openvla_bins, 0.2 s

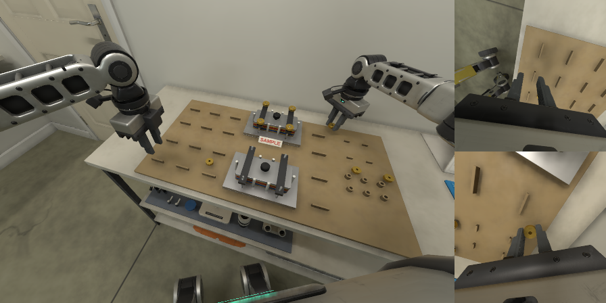R 392 -99 634, 0 65 76, -35 -71 61, 23. L -198 -18 461, 0 65 76, 31 -72 62, 28. Base. Head -10 50. Camera 474, 0 -64 -77

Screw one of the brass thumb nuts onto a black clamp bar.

123 113 102 128 122 121 0 128 128 128 128 128 128 65 128 128 128 128 128
